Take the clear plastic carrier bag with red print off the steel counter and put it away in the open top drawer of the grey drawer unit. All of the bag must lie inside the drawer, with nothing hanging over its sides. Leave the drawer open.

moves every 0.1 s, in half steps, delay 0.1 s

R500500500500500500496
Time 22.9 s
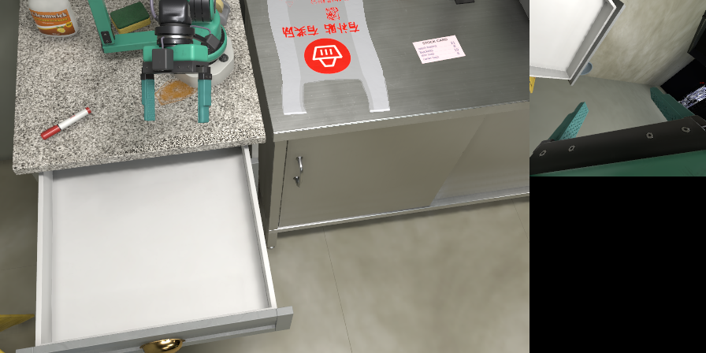C561 R465716397501559419586459471110

R516500499502502491500
R538502498502506477489
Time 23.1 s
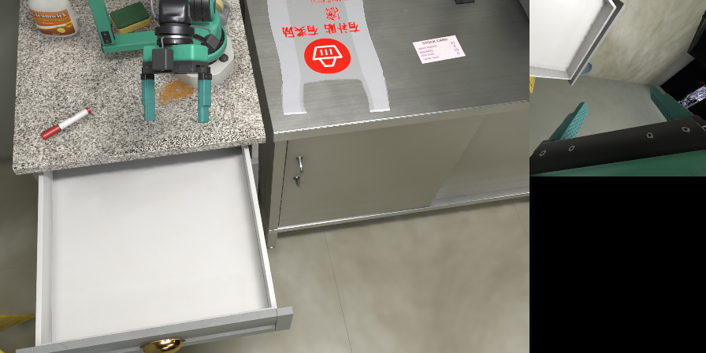C561 R466716397501559419586458471106

R573506499506512458500
R606512501511518441492
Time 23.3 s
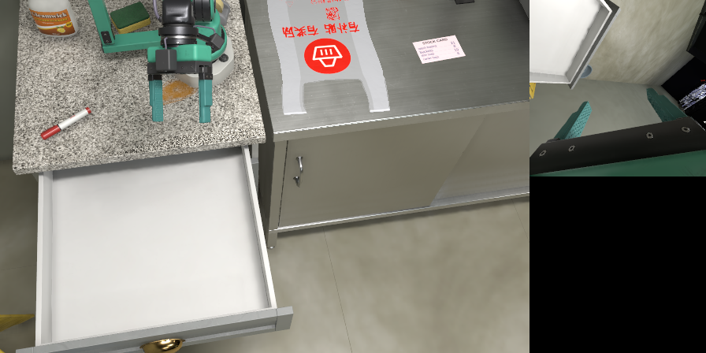C561 R470716397505560420581450468098

R628520508518520431500
R640526516525522432493
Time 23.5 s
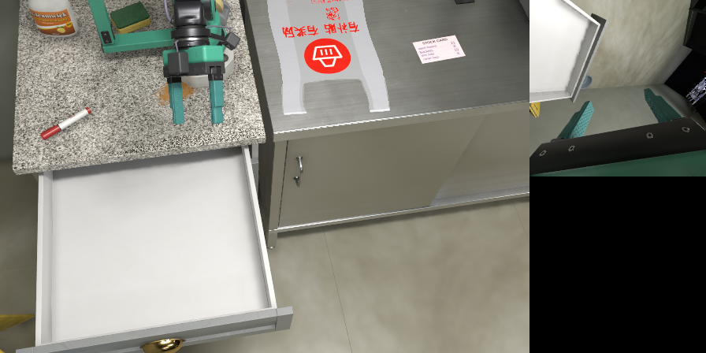C561 R480717397512561422568437461090

R641534527529520437500
R641538534533520442492
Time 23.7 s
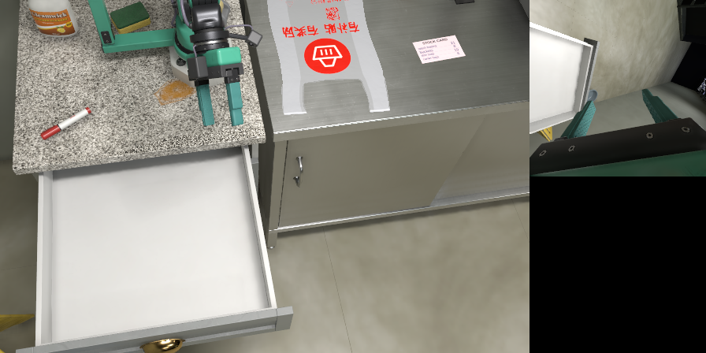C561 R492720399519565426552429452083

R638544542534518448500
R633546548534518450492
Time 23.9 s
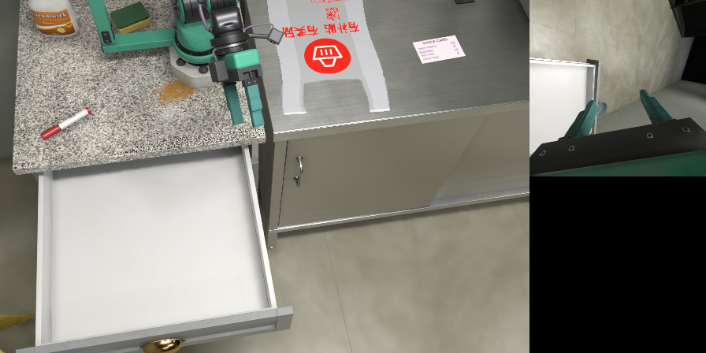C561 R503723402526568431537427442075

R630550556532518454500
R627554561530516455492
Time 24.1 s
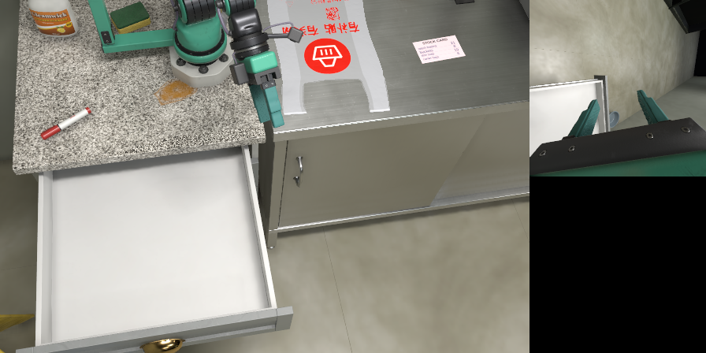C561 R514727406532570436524429434067

R622556567530514460500
R617558571528514461492
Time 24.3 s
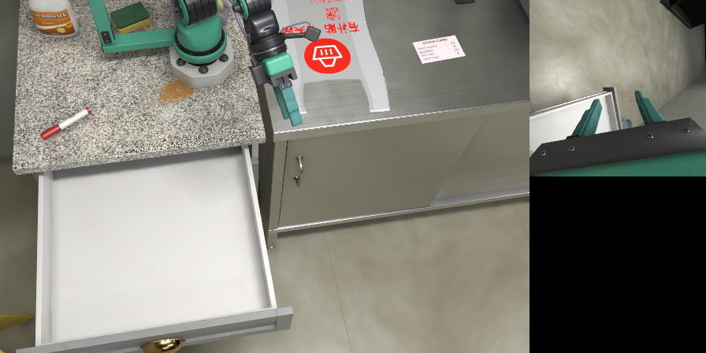C561 R524732411537571440512432427059

R612562577529512464500
R607564581529512464492
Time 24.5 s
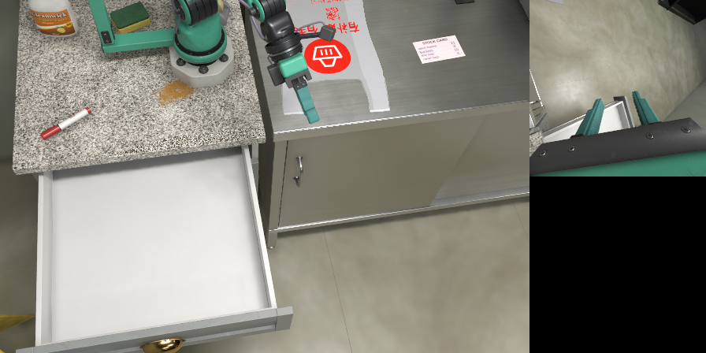C561 R533737417543571444502438422051

R603568586529510467500
R598570589530510470487
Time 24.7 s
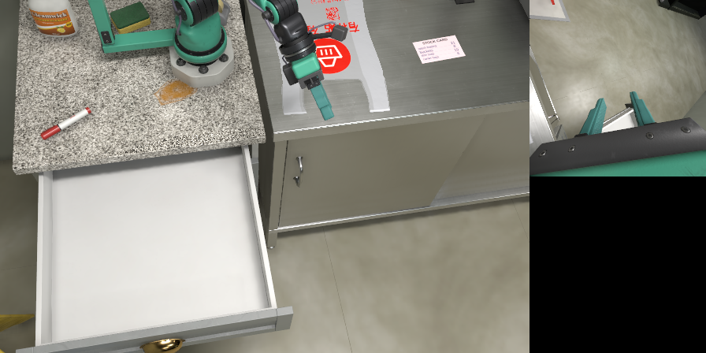C561 R542742423548571448493444417043

R591572592530508473500
R586574596529508474500
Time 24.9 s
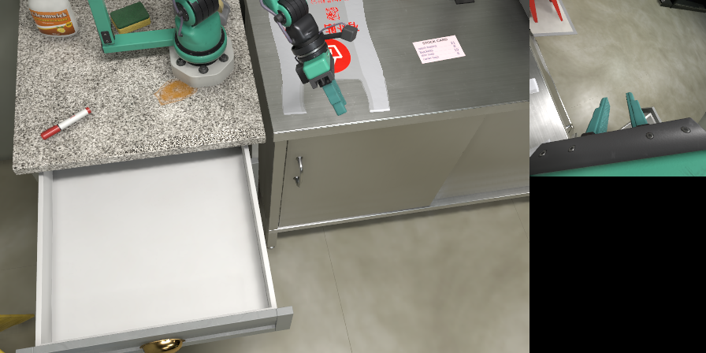C561 R549748430552571453487453413030

R579578598529508477500
R574580599530506480500
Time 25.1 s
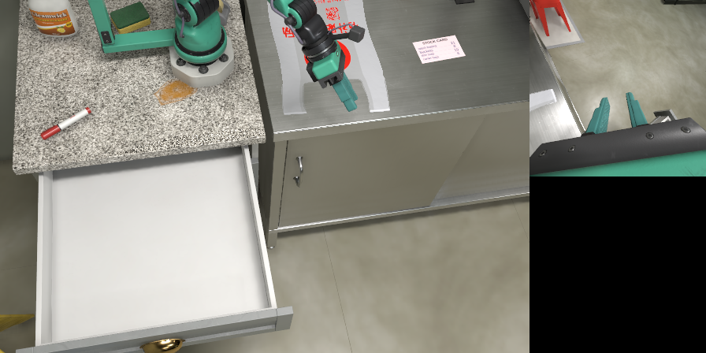C561 R556755438556571458481461410030

R569584598529506481500
R564588599529504481500
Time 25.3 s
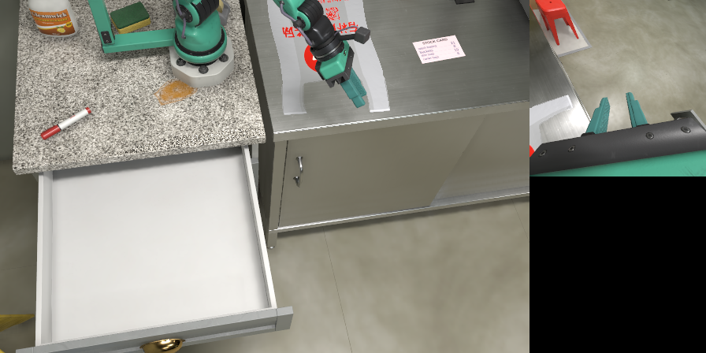C561 R562761446559571463478470407030

R559592598529504484500
R555594597528504486500
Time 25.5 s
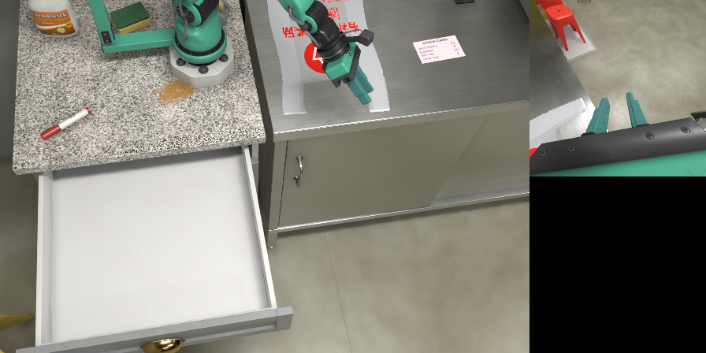C561 R567769454563571468475479406030

R548598593525504489500
R542604588524502491500
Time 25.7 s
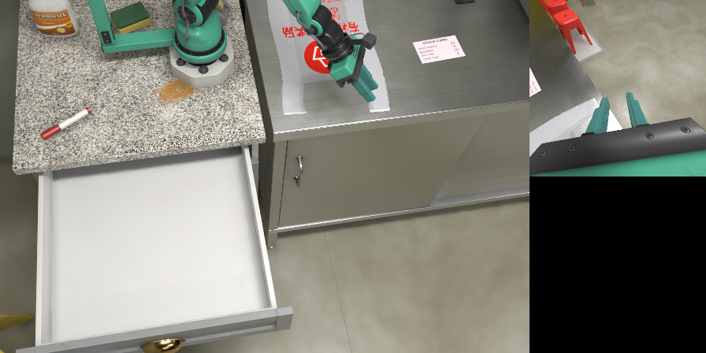C561 R572779463565571473473489404030

R536606576520502493500
R531604563516500495500
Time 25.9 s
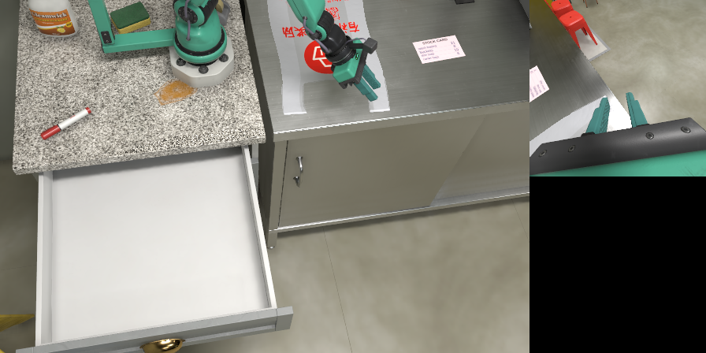C561 R575786468566571477472494404030

R524590542511500495500
R517570525
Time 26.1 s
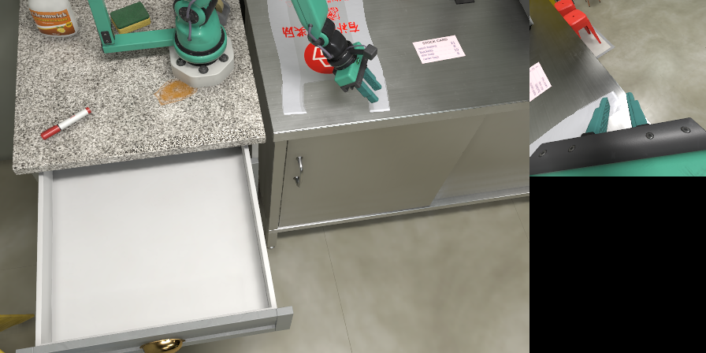C561 R577796472567571479472499404030

R509546512
hold
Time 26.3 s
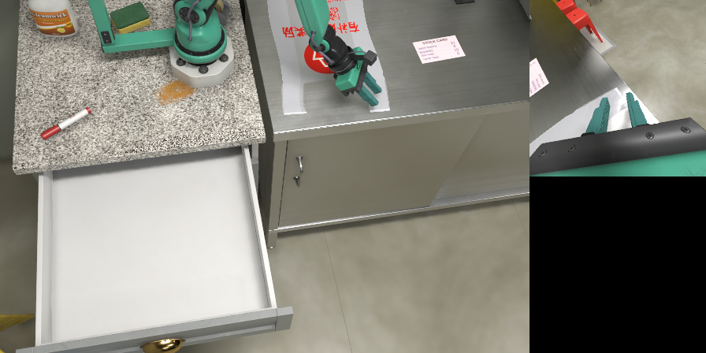C561 R578799473568571480472500404030

hold
R500502500
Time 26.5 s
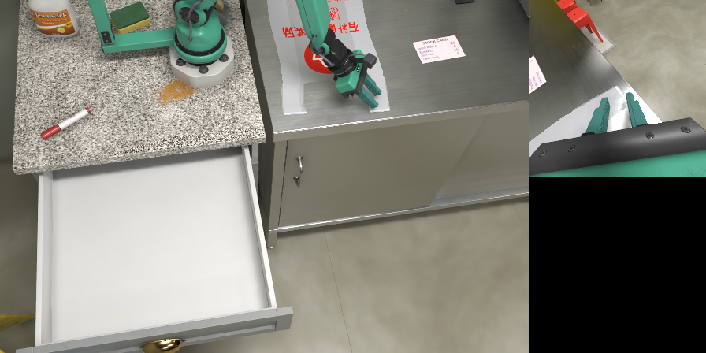C561 R578800473568571480472500404030

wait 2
R501504498
R504516498
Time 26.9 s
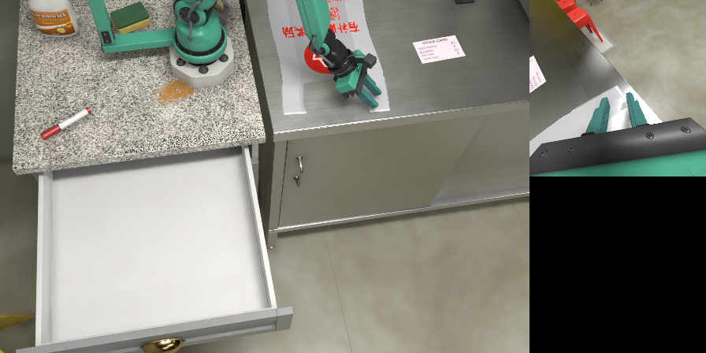C561 R578800473568571480472500404030

R507526498
R506530499
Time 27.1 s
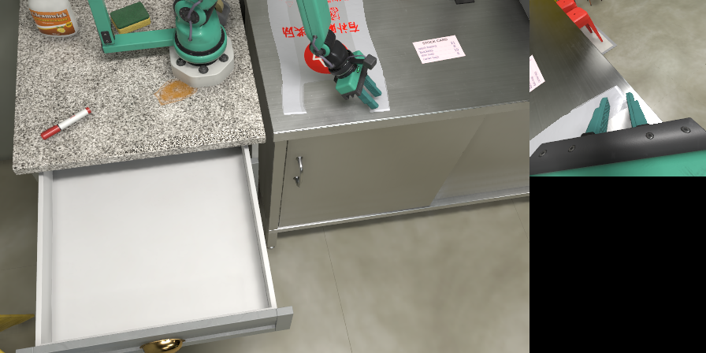C561 R579802473568571480472500404030

R503526500
R500520500
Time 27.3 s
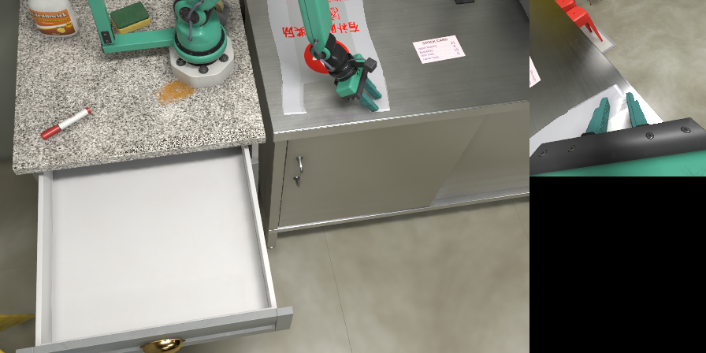C561 R579805473568571480472500404030

R500514500
R497514500502502501500
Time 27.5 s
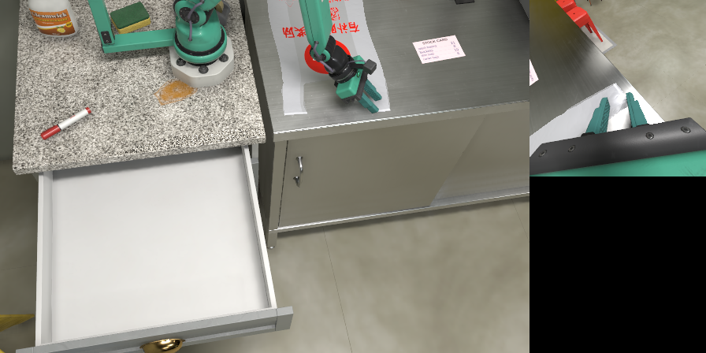C561 R579805473568570480472500404030

R497512500502500501493
R497510500
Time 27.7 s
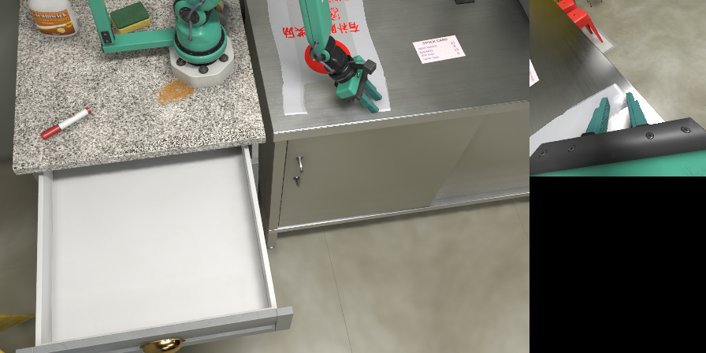C561 R579805473569570480472500404030

R497510500500500503500
R497510500502500504493
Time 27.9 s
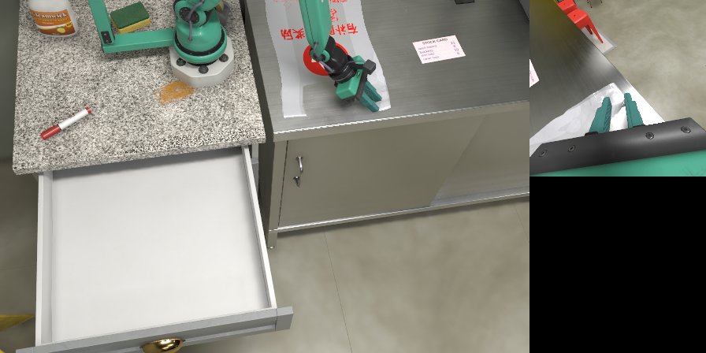C561 R579805473569570480472500404017

hold
R497508500500500503493
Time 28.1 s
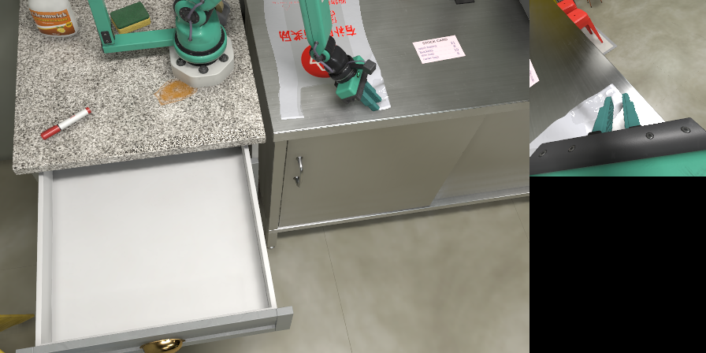C561 R579805473569570480471500404017

hold
R497508500500500503496
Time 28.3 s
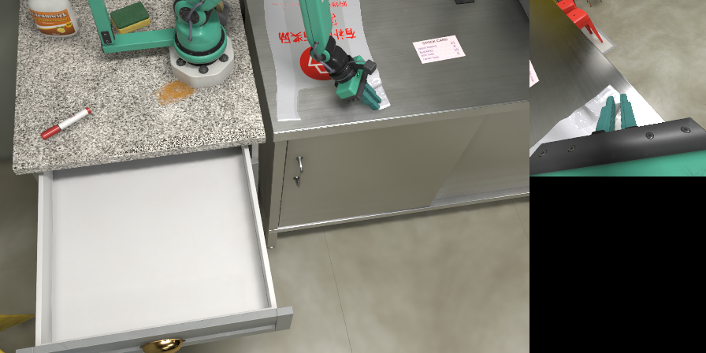C561 R579805473569570480471500404010

R497510500
R496510502500500503497
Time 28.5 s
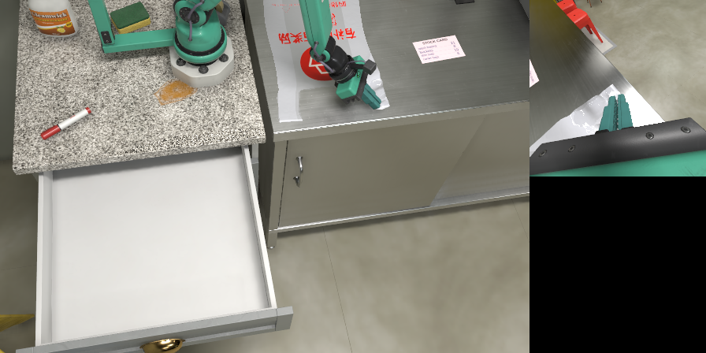C561 R580805473569570480471500404004

hold
hold
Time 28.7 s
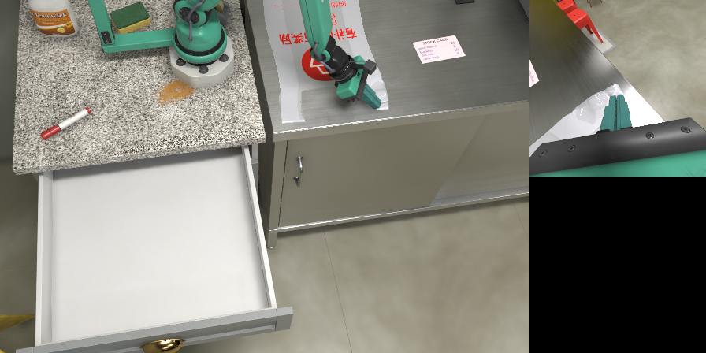C561 R580805473569570480472500404002

hold
hold
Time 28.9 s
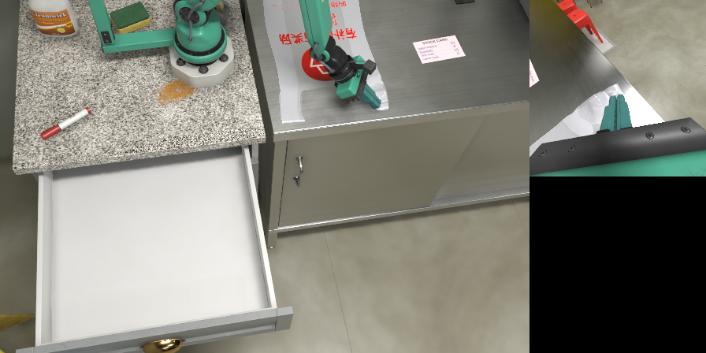C561 R580805473569570480472500404002

R496508499500500503504
hold
R497504500
R497486500
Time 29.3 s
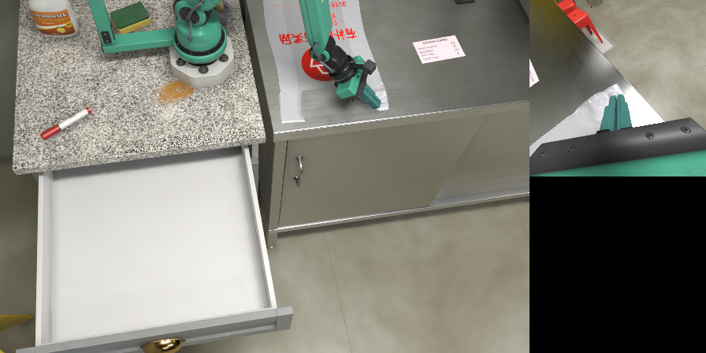C561 R579805473569570480472500404002

R497460500
R500416497
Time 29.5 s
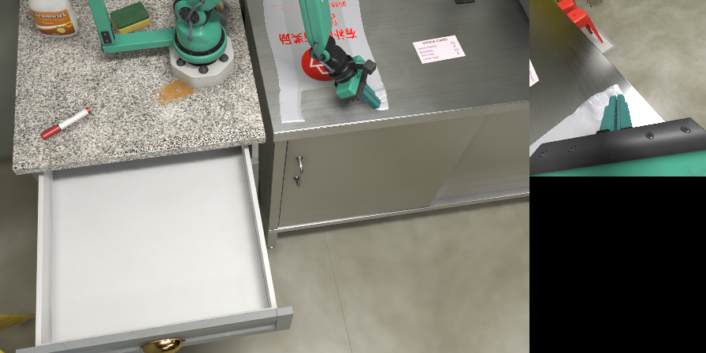C561 R579803473568571480472500404002

R500384493502502501500
R501364488
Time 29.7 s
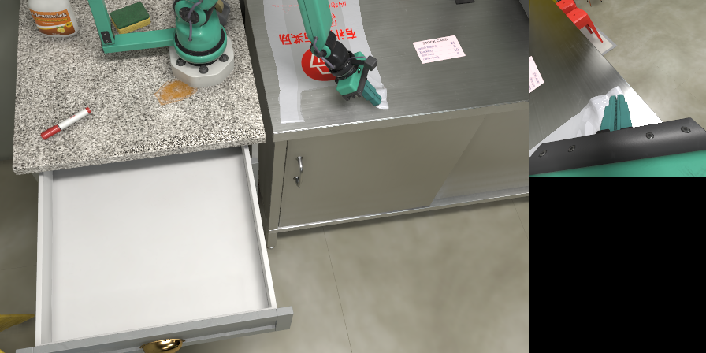C561 R579797473568571480472500404002

R500360483500504500500
R499360477500504500500
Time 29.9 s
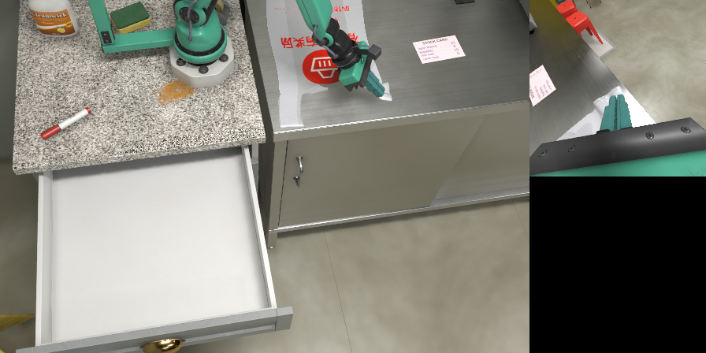C561 R579785472567571479470500404002

R496362472500506500500
R494362464500508500500
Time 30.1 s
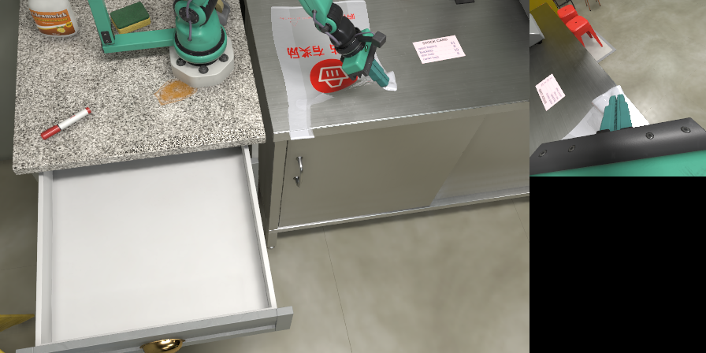C561 R579774470567571478469500405002

R491364458500510500500
R491366451500512500500
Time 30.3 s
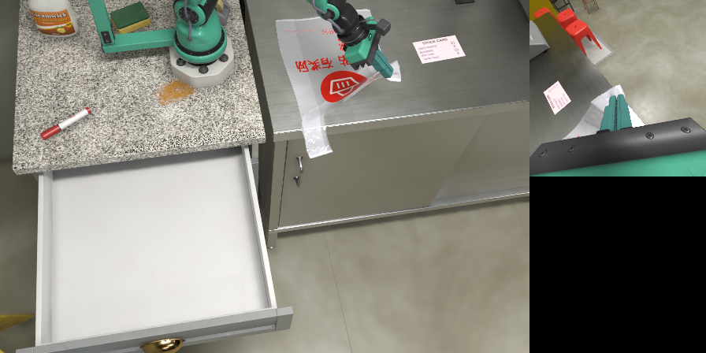C561 R579762467567571477467500406002

R487368446500512500500
R485372439500514500500
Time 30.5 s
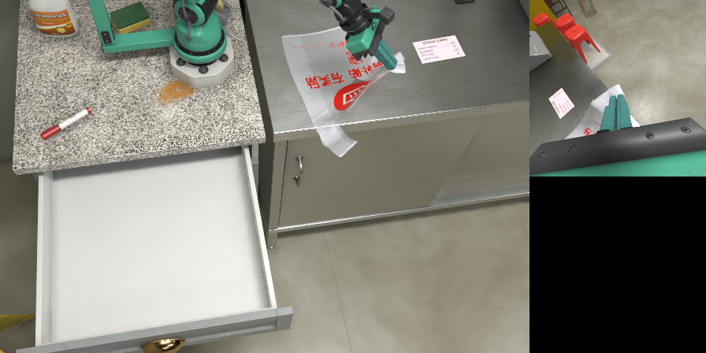C561 R578751463566571475464500407002

R480374433500516500500
R476380425500518500500
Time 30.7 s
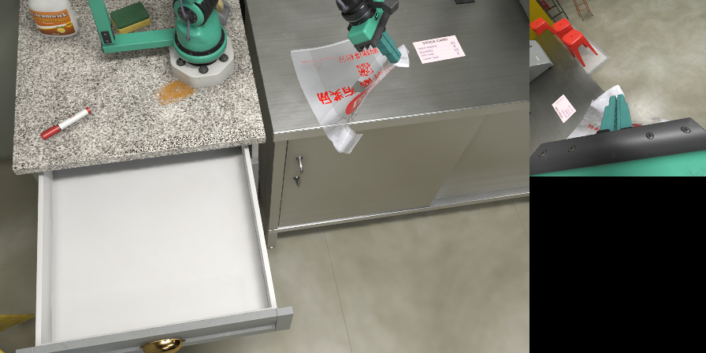C561 R576740458565571472460500408002

R470384419500520500500
R464390411500522500500
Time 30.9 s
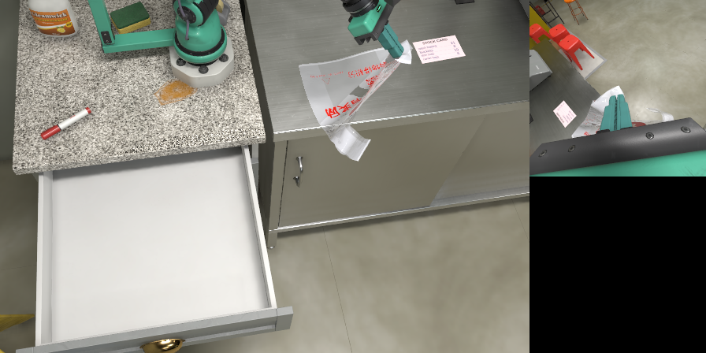C561 R574730452563571469455500411002

R457396406498524499500
R449402400498524499500
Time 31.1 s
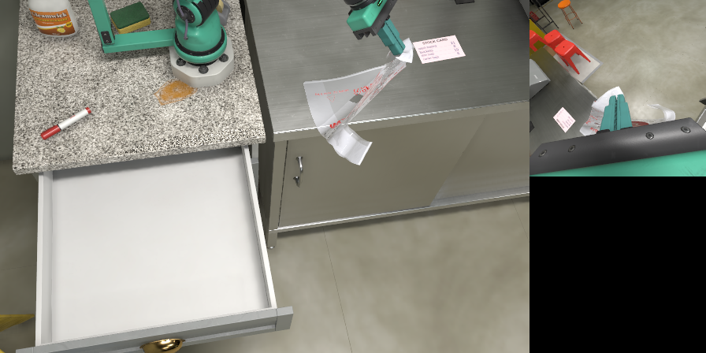C561 R572720445561571465450500414002

R441410397498526499500
R433418396500528500500
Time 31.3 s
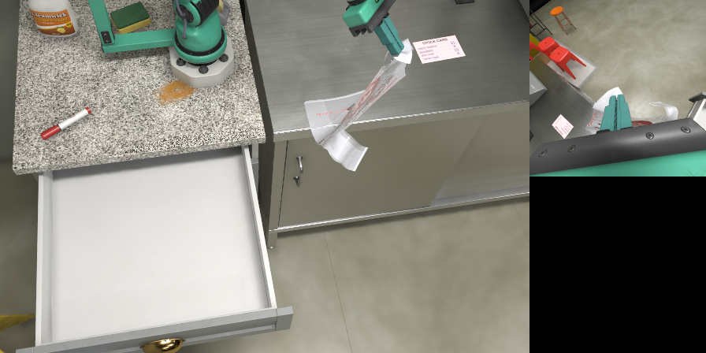C561 R567712437558571460444500417002

R427426394500530500500
R417436394500530500500
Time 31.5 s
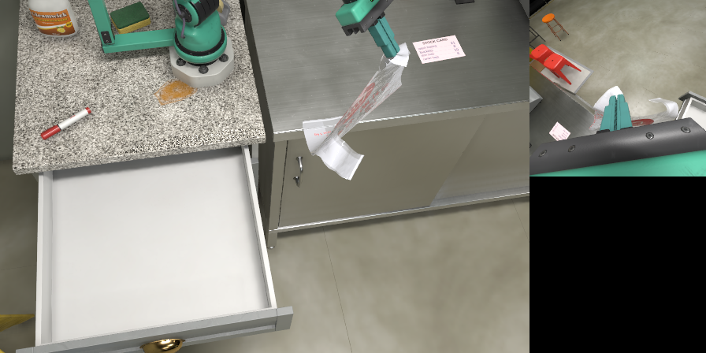C561 R562705428555571456437500422002

R408444395500530500500
R400452397499532502500
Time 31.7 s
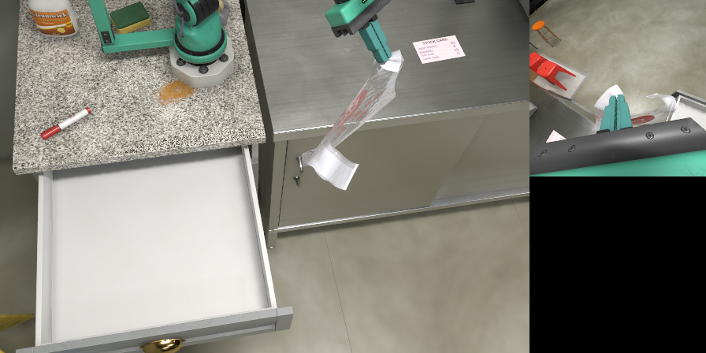C561 R555700420551571451431500428002

R393460399500532500500
R387468404500534500500
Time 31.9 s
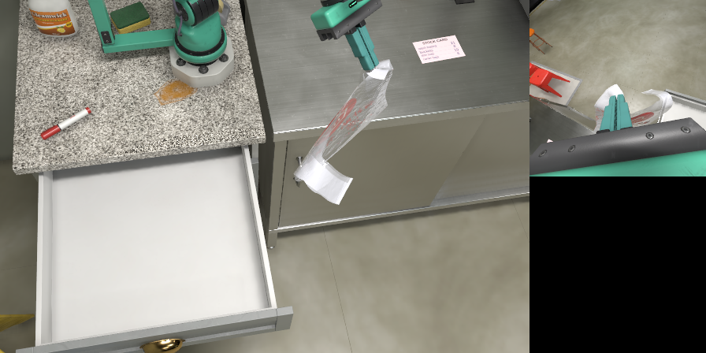C561 R547696411546571447424500435002

R380476410500534500500
R373484416500534500500
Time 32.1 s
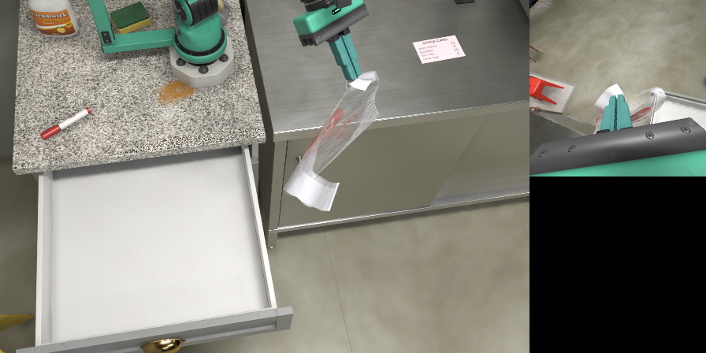C561 R538693404541571443418501442002

R368490423499534502500
R363498429499534502500
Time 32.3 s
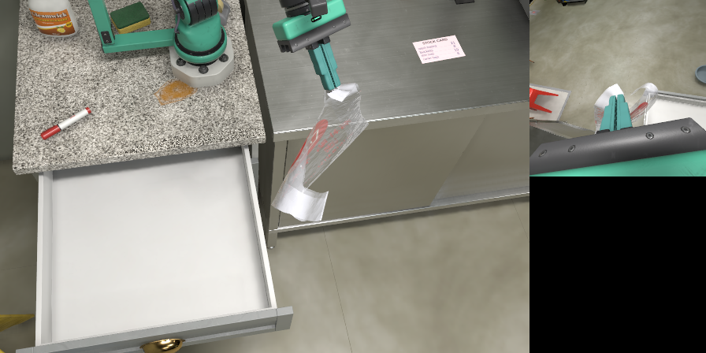C561 R527691397535571439413501451002

R360504437499534502500
R357510445500534500500
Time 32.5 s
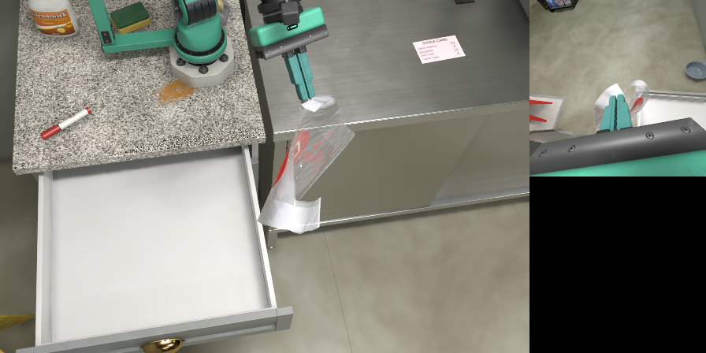C561 R516691391529571436409500459002

R356514453500534500500
R352518461500534500500
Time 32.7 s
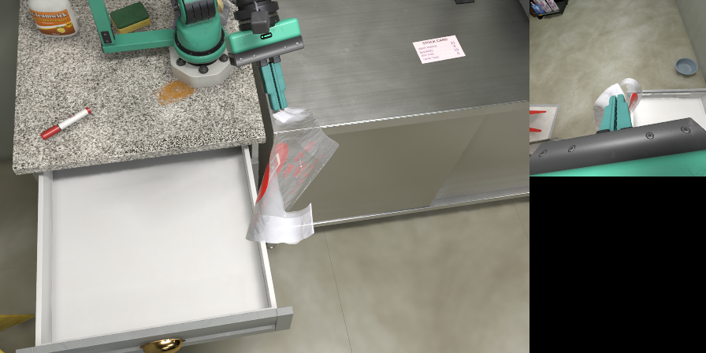C561 R505692387522571433405500468002

R352522468499534502500
R351528477499534502500
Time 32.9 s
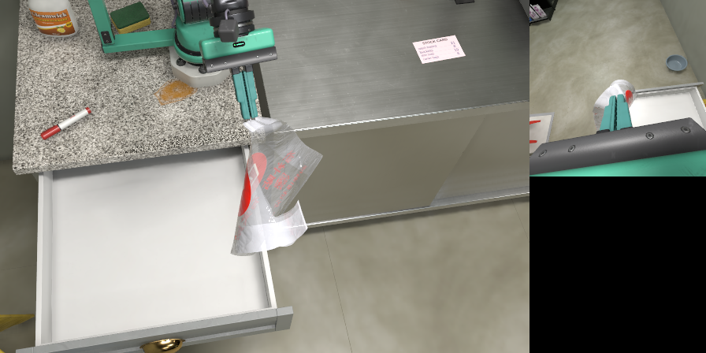C561 R493694383516571431402500478002

R350534484499532502500
R352536493500534500500
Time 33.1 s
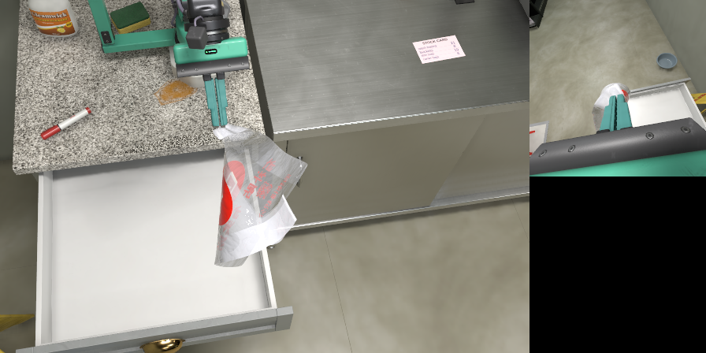C561 R481696382509571430401500487002

R353540501500534500500
R354544509500532500500
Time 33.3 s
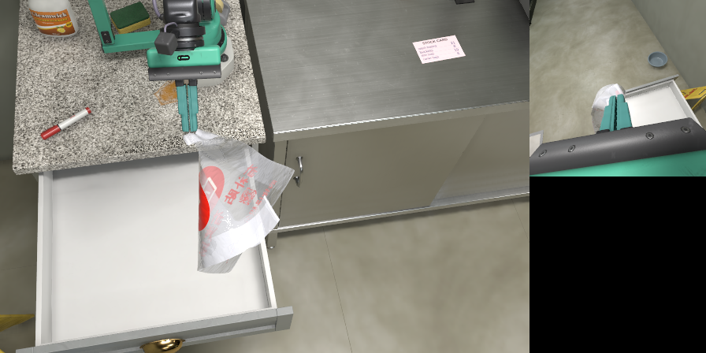C561 R468699381502571429400500497002

R358548515500532500500
R369546520502530501500
